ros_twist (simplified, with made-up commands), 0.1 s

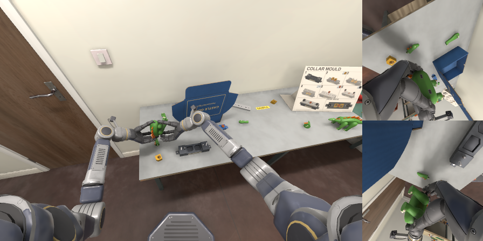R 548 109 966, 12 99 -4, 0 -4 -100, 96, tips 15 -9 124, 21 103 125, 4 103 125, -12 104 122, -27 100 104. L 553 154 961, 45 -89 7, -8 3 100, 94, tips 14 10 124, 20 -100 126, 4 -99 126, -13 -101 123, -28 -97 106. Base. Head 0 49. Camera 113 1 1528, 66 0 -75, 0 -100 0

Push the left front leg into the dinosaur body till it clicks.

right_twist: {linear: {x: 0.000, y: 0.000, z: 0.000}, angular: {x: 0.00, y: 0.00, z: 0.00}}
right_gripper: {position: 0.091}
right_thumb: {thumb_x: 0.000, thumb_y: 0.060, thumb_z: 0.000}
right_index: {index_x: 0.000, index_y: -0.051, index_z: -0.003}
right_middle: {middle_x: 0.001, middle_y: -0.048, middle_z: 0.000}
right_ring: {ring_x: 0.001, ring_y: -0.050, ring_z: 0.000}
right_little: {little_x: -0.011, little_y: 0.010, little_z: 0.000}
left_twist: {linear: {x: 0.000, y: 0.000, z: 0.000}, angular: {x: 0.00, y: 0.00, z: 0.00}}
left_gripper: {position: 0.079}
left_thumb: {thumb_x: 0.000, thumb_y: 0.000, thumb_z: 0.000}
left_index: {index_x: 0.000, index_y: 0.000, index_z: 0.000}
left_middle: {middle_x: 0.000, middle_y: 0.000, middle_z: 0.000}
left_ring: {ring_x: 0.000, ring_y: 0.000, ring_z: 0.000}
left_little: {little_x: 0.000, little_y: 0.000, little_z: 0.000}
cmd_vel: {linear: {x: 0.000, y: 0.000}, angular: {z: 0.00}}
head: {pan: 0.00, tilt: 0.00}
